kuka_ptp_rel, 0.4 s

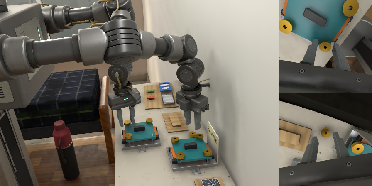R joints 94 -1 -124 50 -62 23 112, 666 -99 57, 5 4 -100, 57 -82 0, 34. L joints 96 -9 -110 95 -69 4 124, 427 -51 60, 0 0 -100, -94 -34 0, 33. Torso joints 713. Camera 491 -902 592, -1 90 -44, 100 -3 -8

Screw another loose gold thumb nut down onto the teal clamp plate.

L: PTP_REL {A1 -0.09, A2 0.12, A3 0.04, A4 0.13, A5 -0.05, A6 -0.14, A7 0.30}
L: GRIP(0.4)
